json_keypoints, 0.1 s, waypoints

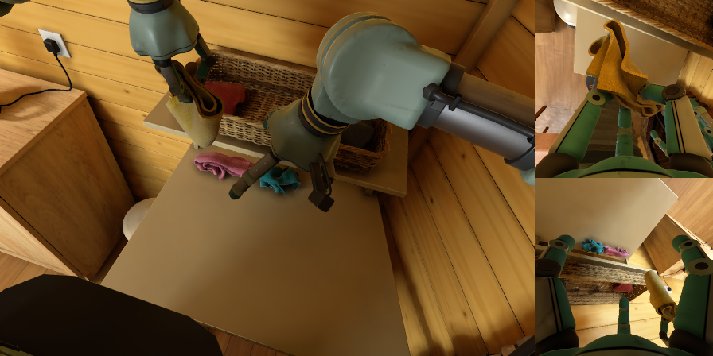R 431 -121 500, 18 32 -93, 0 95 32, 140, tips 0 -78 146, 67 39 146, -67 39 147. L 503 61 539, 12 -11 -99, 73 -67 16, 3, tips 0 19 145, 3 -1 148, -6 -1 149. Base. Camera 118 -174 874, 60 13 -79, 29 -95 7
{"right": {"points": [409.7, -159.0, 611.9, 430.9, -197.1, 474.3, 431.0, -45.4, 525.6], "thumb": [0.0, -78.4, 146.4], "index": [67.5, 38.7, 146.4], "middle": [-67.5, 39.1, 146.6]}, "left": {"points": [489.1, 73.3, 657.7, 511.4, 53.0, 541.0, 494.8, 68.2, 537.4], "thumb": [0.0, 18.9, 145.2], "index": [3.3, -1.5, 148.1], "middle": [-5.6, -0.6, 148.7]}, "base": [0.0, 0.0, 0.000]}

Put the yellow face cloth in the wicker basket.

{"right": {"points": [410.4, -158.8, 611.3, 431.1, -196.9, 473.2, 431.6, -44.1, 525.8], "thumb": [0.0, -77.8, 146.0], "index": [68.4, 39.6, 146.1], "middle": [-68.7, 39.3, 146.2]}, "left": {"points": [509.5, 59.9, 663.7, 552.0, 20.8, 552.5, 499.6, 67.7, 539.1], "thumb": [0.0, -13.6, 124.1], "index": [-37.5, 22.3, 100.2], "middle": [38.1, 22.1, 99.7]}, "base": [0.2, 0.0, 0.000]}
